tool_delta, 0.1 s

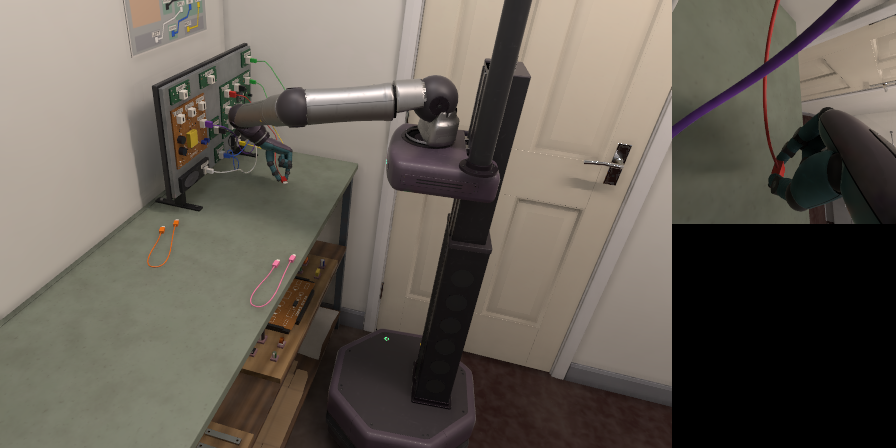R -127 754 1474, 21 90 -37, 83 3 56, 4, tips 15 33 124, 16 59 125, 6 45 64, -10 41 57, -22 41 51. Base. Camera 1667, 4 53 85, 100 -7 0

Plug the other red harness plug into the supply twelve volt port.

R490515465519511497496t503526490i504475489m500500500r499502499l501500500
